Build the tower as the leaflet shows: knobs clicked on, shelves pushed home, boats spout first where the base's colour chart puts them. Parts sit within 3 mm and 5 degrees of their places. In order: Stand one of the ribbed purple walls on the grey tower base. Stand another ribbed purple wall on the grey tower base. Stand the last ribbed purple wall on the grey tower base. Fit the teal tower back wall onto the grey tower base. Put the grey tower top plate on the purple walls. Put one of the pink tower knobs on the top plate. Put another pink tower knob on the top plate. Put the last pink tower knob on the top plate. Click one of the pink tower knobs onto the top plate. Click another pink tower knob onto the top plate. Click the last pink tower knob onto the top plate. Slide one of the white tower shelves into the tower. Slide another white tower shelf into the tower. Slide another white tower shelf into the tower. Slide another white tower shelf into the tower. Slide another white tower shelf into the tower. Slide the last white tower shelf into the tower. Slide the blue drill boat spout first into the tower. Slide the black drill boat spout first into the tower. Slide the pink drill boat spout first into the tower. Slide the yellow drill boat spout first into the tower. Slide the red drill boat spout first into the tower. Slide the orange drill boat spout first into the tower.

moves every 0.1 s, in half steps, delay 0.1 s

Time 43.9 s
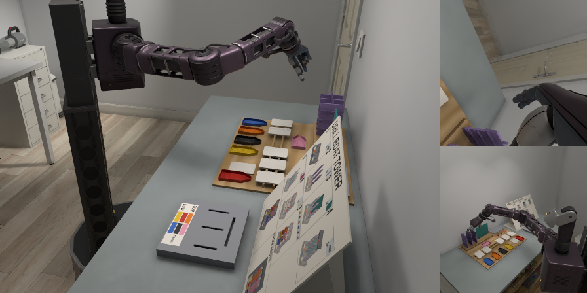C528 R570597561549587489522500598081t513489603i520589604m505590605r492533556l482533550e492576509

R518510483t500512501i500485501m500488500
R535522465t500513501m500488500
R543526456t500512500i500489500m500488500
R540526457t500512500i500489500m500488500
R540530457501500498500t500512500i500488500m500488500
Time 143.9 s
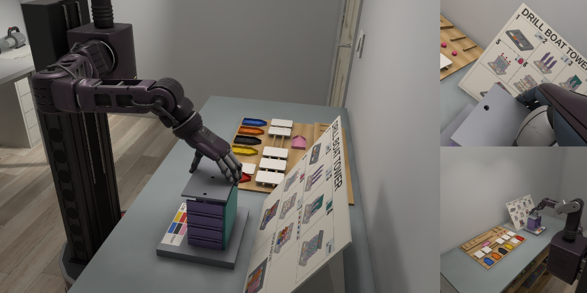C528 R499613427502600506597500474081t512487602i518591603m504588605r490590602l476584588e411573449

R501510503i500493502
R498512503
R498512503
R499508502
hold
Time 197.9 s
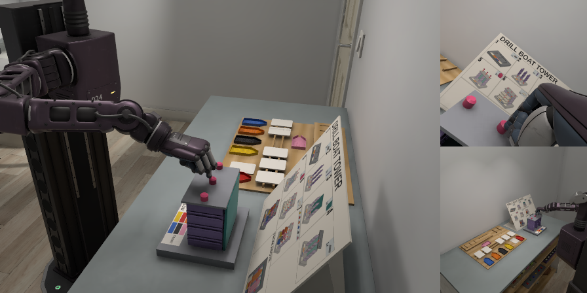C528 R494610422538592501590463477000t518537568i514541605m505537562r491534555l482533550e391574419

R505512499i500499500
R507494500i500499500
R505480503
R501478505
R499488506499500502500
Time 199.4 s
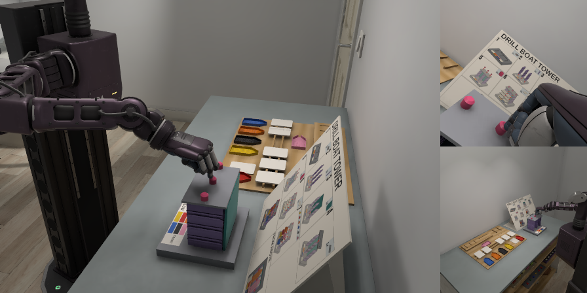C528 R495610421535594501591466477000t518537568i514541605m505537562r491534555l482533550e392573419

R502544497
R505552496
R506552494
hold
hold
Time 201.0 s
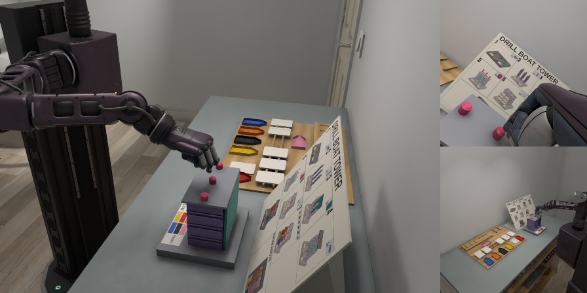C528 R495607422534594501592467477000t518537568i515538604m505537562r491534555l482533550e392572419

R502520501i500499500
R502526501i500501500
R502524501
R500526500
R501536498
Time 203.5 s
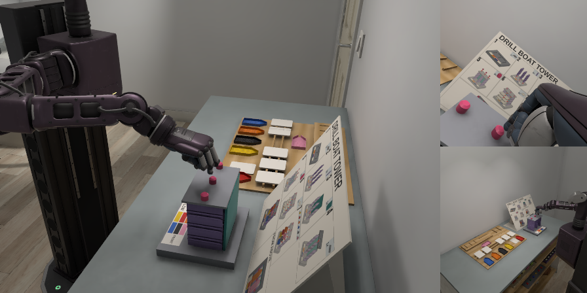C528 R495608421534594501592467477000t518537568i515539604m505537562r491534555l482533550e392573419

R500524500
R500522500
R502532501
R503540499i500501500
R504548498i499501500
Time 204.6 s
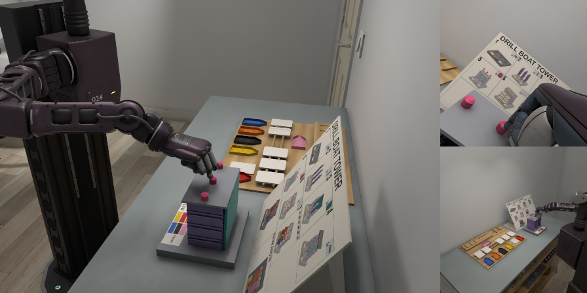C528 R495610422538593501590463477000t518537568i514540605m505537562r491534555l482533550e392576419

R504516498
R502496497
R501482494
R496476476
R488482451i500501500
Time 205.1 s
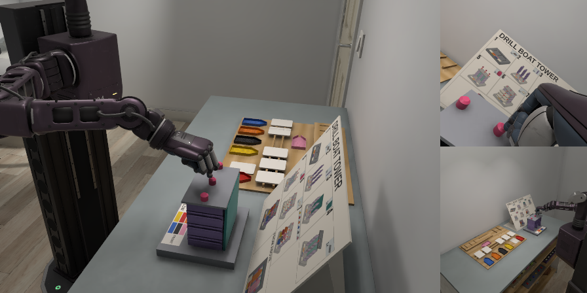C528 R495608420534594501592467477000t518537568i515539604m505537562r491534555l482533550e392574419

R482494437
R484500441i500501500
R489500460i499500500
R496500484i499500500
Ri500501501
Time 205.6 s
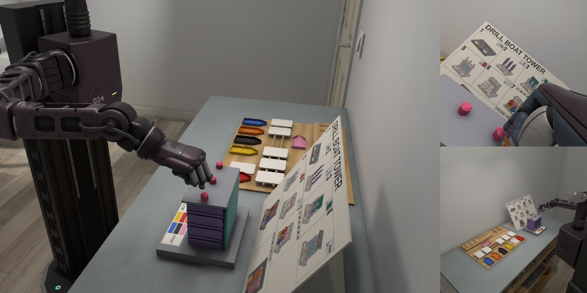C528 R492607406534594502592467477000t518537568i515538604m505537562r491534555l482533550e389574418

Ri500502501
hold
R499502502
R499514502
R499526502
R499528502
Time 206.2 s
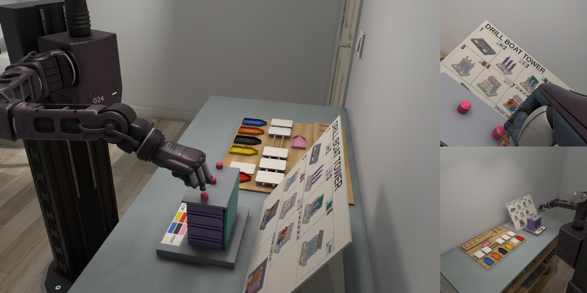C528 R492608406534594501592467477000t518537568i515540605m505537562r491534555l482533550e389575418

R499528502
R500538500
R502546497
Ri500498499
hold
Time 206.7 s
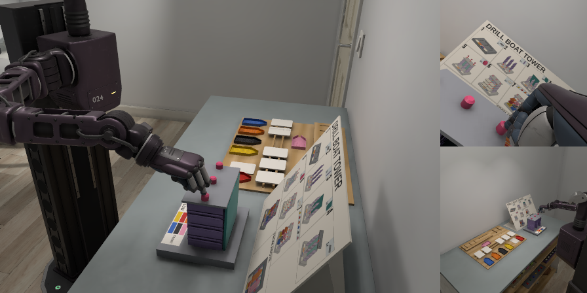C528 R491610406537593501590464477000t518537568i514543605m505537562r491534555l482533550e389577418

Ri500496499
Ri500496499
R504536498
R504512500
R503486502
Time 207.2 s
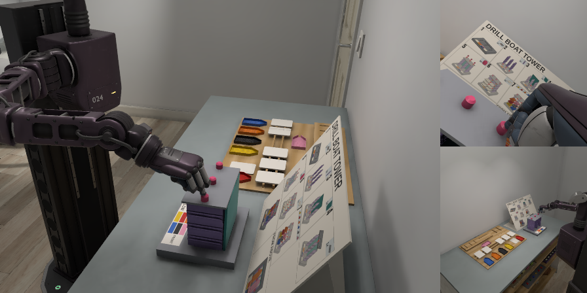C528 R491610406537593501591464477000t518537568i514543605m505537562r491534555l482533550e389577418

R502464504
R500450504i500497499
R499466506i500501500
R500486504
hold
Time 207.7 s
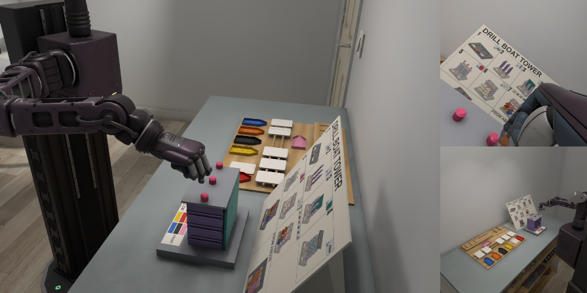C528 R491603406534594501592467477000t518537568i515538604m505537562r491534555l482533550e389574418

hold
hold
Rt499500509i498511503
Rt498490528i498529504
Rt496468536i497542501
Rt496457525i499540497
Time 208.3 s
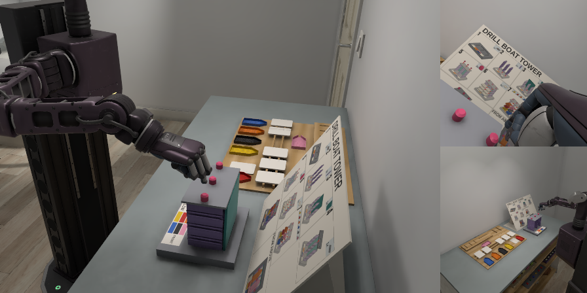C528 R492603406534594501592467477000t517536579i513549607m505537562r491534555l482533550e389574418

Rt497463508l501500500
hold
Rt500492498
hold
R501498510498496499500t500507501i500492502
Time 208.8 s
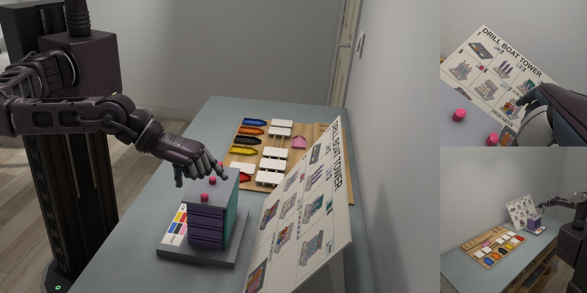C528 R491603406534594501592467477059t513491604i512589604m505537562r491534555l482533550e389574418

R508496526494490499500t500503501i501496501
R516494547489482498500t500503501i500497501
R522494567485474498500t500505500i500495500
R522494572482470498500t500505500i500495500
R519494565484474500500
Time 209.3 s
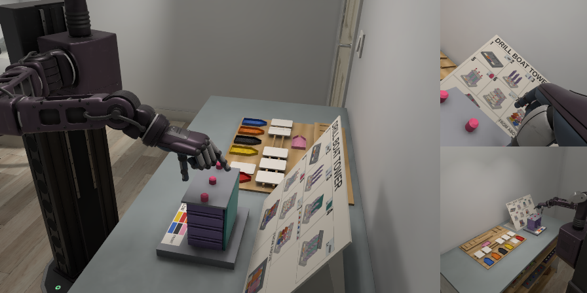C528 R494602414535594499593465490051t513495605i513582606m505537562r491534555l482533550e391574419

R515496556488478500500t500501500
R512498549491480499500t500505501i500495501m500500499l500500499
R513500552489478498500t500501500i500499500m499500500
R517502564485474498500t500504500i500495500m500500499
R519504573485472498500t500507500i500492500m500500497r500500498l501500498
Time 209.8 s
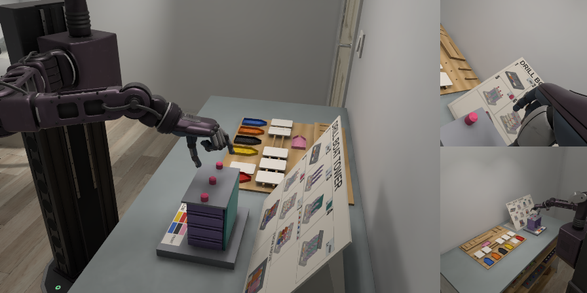C528 R498602428537593496592464514042t513501605i513576606m505537562r491534555l482533550e395574419

R516506566487474499500t500499500i500502500m501500500r500500499l501500500
R513508555487478499500m500500502r500500501l500500501
R511510547488480500500t500496499m500500502
R513514548489478498500
R519520556487474499500e531500510
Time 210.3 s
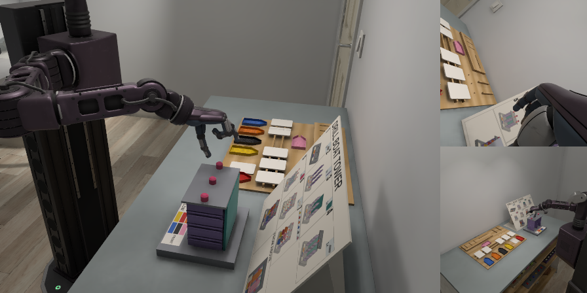C528 R502603443539592492586467538043t513501605i513577606m505537562r491533555l482533550e402574421

R523528566482470498500
R528532569480468497500
R529534564482468498500
R525536555485470498500
R521532543487476499500
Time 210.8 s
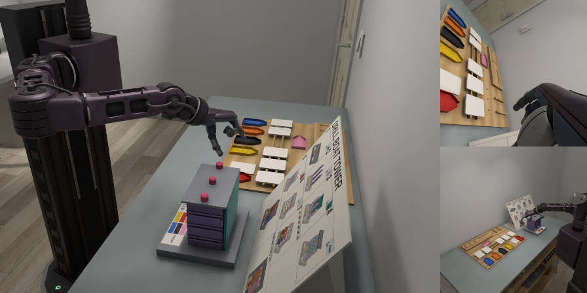C528 R509611459543590490572473564043t513501604i513578606m505537562r491534555l482533550e412576424

R517526534489480498500
R519526530489480498500
R525536536487476499500
R530546539484472500500
R529548537484472500500
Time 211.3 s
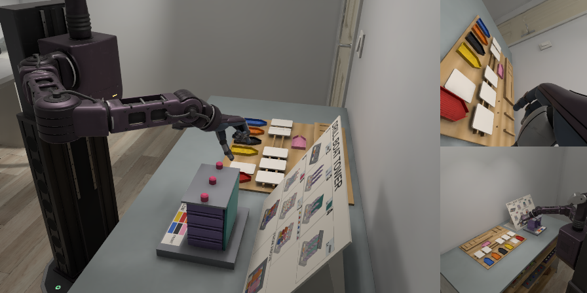C528 R514619468546588489557480580043t513501604i513578606m505537562r491534555l482533550e421581428

R525540532485476498500
R520534524488480497500
R519532519489482498500
R522540518489478498500e528524527
R524546519487476499500
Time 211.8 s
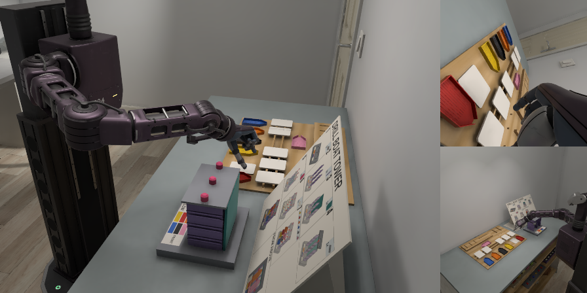C528 R521630475550586489538490592043t513501604i513578606m505537562r491534555l482533550e431589435

R523542516487478499500
R516528512489484498500
R507514507
hold
hold
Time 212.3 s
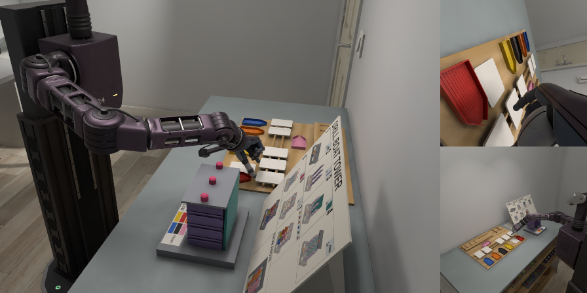C528 R526639478552585490523498597043t513501604i513578606m505537562r491534555l482533550e437594442

R504514500
R513528498
R514532499
R512524500
R506514501
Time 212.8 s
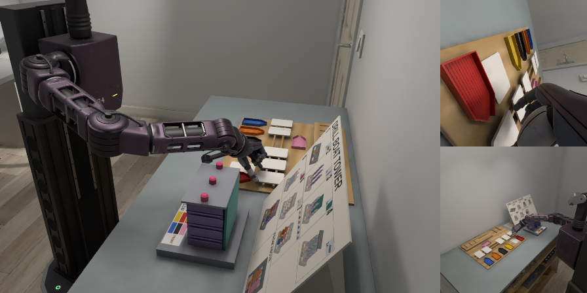C528 R528643478552585490523498597043t513501604i513578606m505537562r491534555l482533550e438597444

hold
R499500502
Rt500508500i500495499
Rt500512500i500489499
Rt500506500i500490500
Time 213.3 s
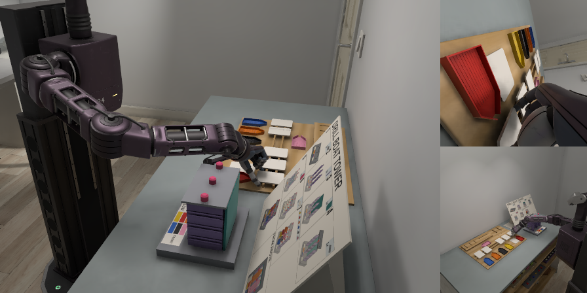C528 R529645478552585490523498597038t513505604i513574605m505537562r491534555l482533550e439599446

Rt500502500i500498500
Rt500507500i500494500m500500499r500500499l501500499
Rt501513500i501490500m500500497r500500497l501500498
Rt501513500i501488500
Rt501514499i501486499m500500497l501500498
Rm500500497r500500498l501500498
Rr500500498
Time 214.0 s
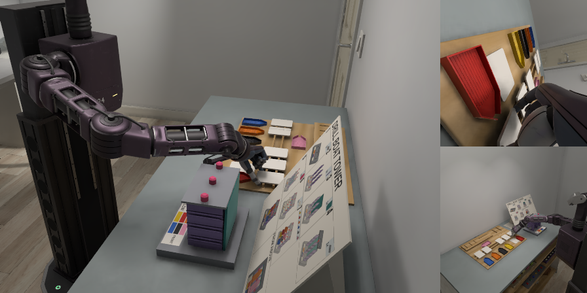C528 R529645478552585489523498597035t513507605i513572605m505537559r491533553l483533548e439599446

Rm500500497r500500498l500500498
hold
Rm500500498r500500498l500500498
R499496502m500500498r500501498
R497478501
R491460499
R466454491t500513499m500501499r500501499l500501499
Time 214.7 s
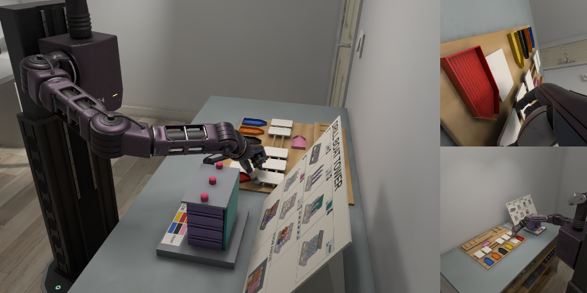C528 R529644477552585490523498597035t513507604i512572605m505537554r492534549l482533544e439598445

R438460483498500499500e448468443
R420470474499500497500e430468434
R413480473500500496500
R426488479r500501499l500501499
R439494484
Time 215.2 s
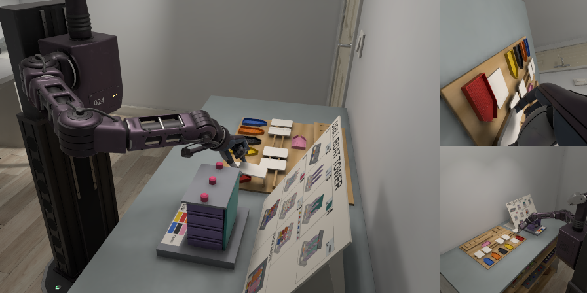C528 R514635472554583489523498597036t513506604i512572605m505538553r492535548l482534543e425591431

R439498484498500499500
R429500478
R413500470499500497500
R403502464499498497500
R401504458499498497500e394498475
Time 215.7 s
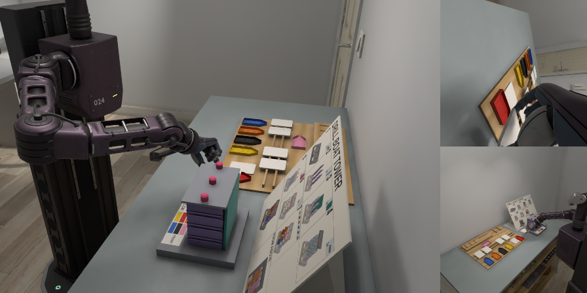C528 R495634466556582488523498597036t513506604i512572605m505538553r492536547l482535543e407590423

R406506454499500497500e391496483
R423508453e409498491
R443506456
R460506454500500500500
R470506449499500497500
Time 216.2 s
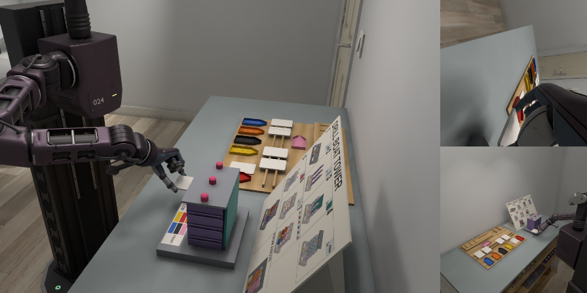C528 R474636453558581488523498597036t513506604i512572605m505538553r492536547l482535543e383590418

R474508431
R476508413
R482510402498500499500
R488510404498500496500
R493508423
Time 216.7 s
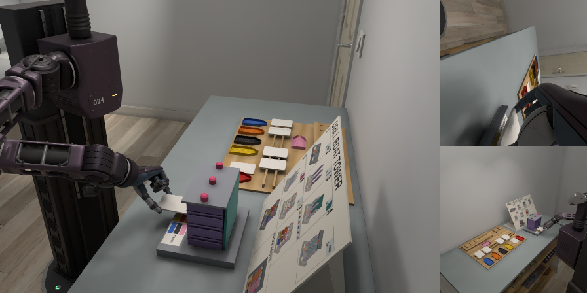C528 R467638434559580488523498597036t513506604i512572605m505538553r492536547l482535543e373591419

R497506447e507502500
R500502474e505496499
hold
hold
hold
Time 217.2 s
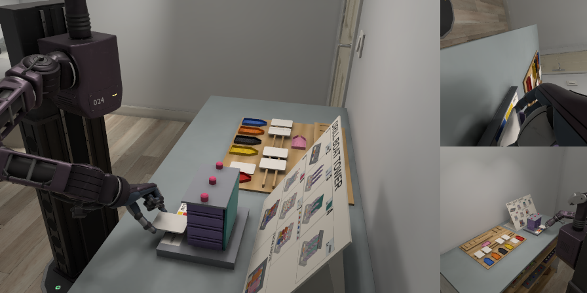C528 R466639421560579487523498597036t513506604i512572605m505538553r492536547l482535543e374592419

R510500499498502499500
R518500497498502496500
R521500496
R520500498
R522498499
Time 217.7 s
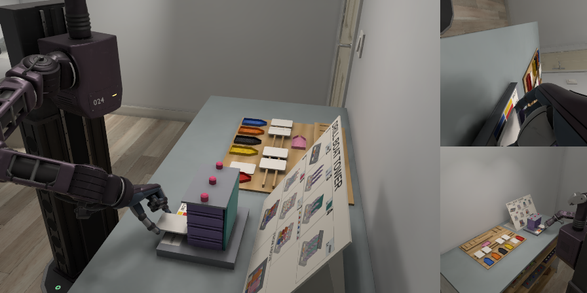C528 R469639420561578486524499597036t513506604i512572605m505538553r492536547l482535543e376593419

R523498497
R524498496499500495500
R524500496497502489500
R521500496497502486500
R518500497495500485500
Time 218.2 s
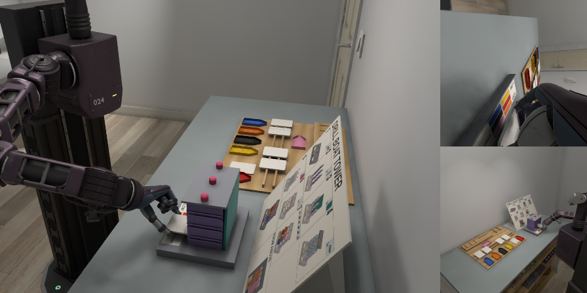C528 R475639419564575485524498597036t513506604i512572605m505538553r492536547l482535543e381594419

R517500499496500484500
R514502499496500484500
R514500499494500482500
R514500499494500482500
R514500499496500484500
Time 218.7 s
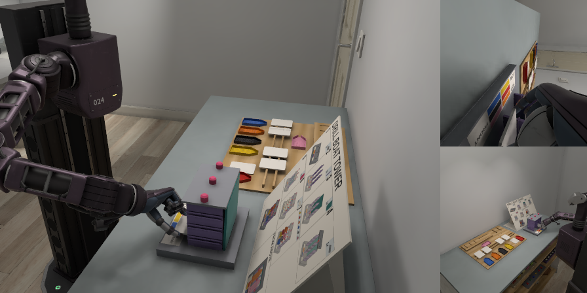C528 R480639418574565483524499597036t513506604i512572605m505538553r492536547l482535543e382598420

R513500498497500486500t499510500i501490500
Rt500503500i500497500
R502500501t500499500i500501500
Rt500497500i500503500
Rt500496500i500504500
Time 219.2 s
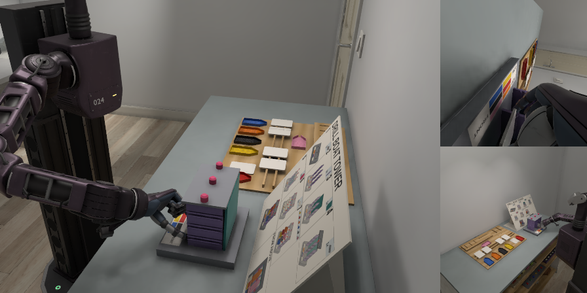C528 R483640417580558481524498597038t512505604i513573605m505538553r492536547l482535543e382601421

hold
Rm500499503r500499502l500499502
Rm500499506r500498505l500499504
R496498502m500499506r500499505
R481498505t500501500m500500505r500500503e478488498
R463498503497502501500m500500504r500500502l501499503
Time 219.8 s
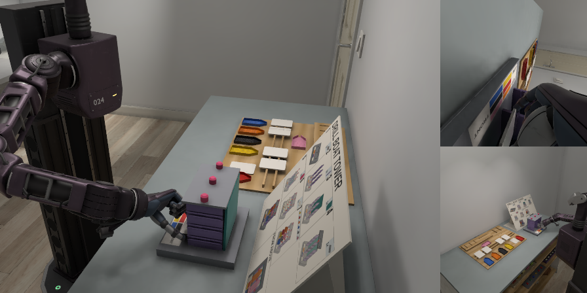C528 R482640417580558482524499597043t512501604i513577605m505537558r492534551l482534546e382601421

R462498489497510501500r500500502l501499503
R477498477497516501500
R500500474500514500500r500500502
R520500479500508500500l500500501
R526500488
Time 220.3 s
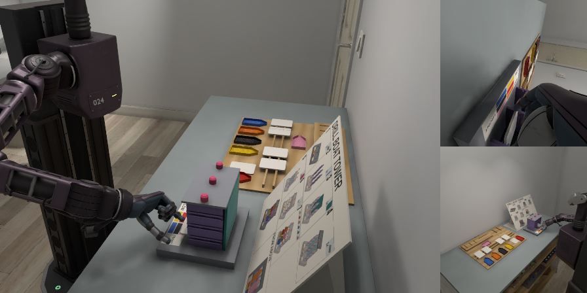C528 R476639413578557474532500595042t512502604i513577605m505537562r492534554l482533549e375598420

R524498496
hold
R504498500
hold
hold
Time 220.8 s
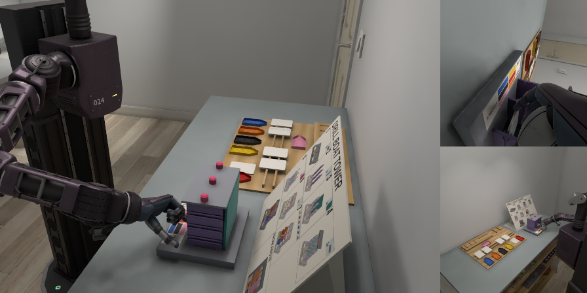C528 R481640411577558473533500594042t512502604i513577605m505537562r492534555l482533550e379599420

R483498516
R469496532501500503500t500499500i500501500
R477492561501498505500
R500490584502498508500e493476496
R517492602504496509500e513474494
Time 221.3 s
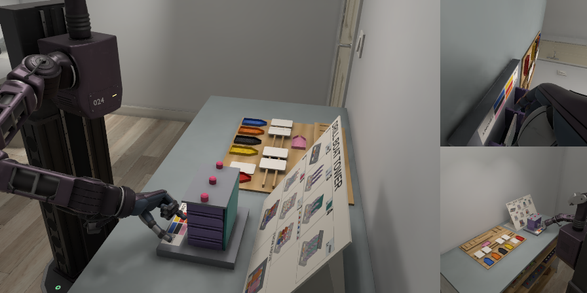C528 R477639417576559474533500595043t512502604i512577605m505537562r492534555l482533550e374597420

R524490606504496509500
R524492595504496509500
R527492579504498509500
R527496563503498507500
R530496558503498507500
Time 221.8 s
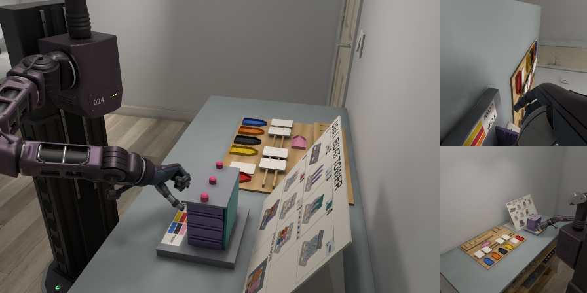C528 R482637441572566477530500595043t512501604i512578605m505537562r492534555l482533550e382591419

R535496559503498507500e556482501
R541494560503498507500
R541494556503498507500
R541496551502498508500
R552494560502498508500
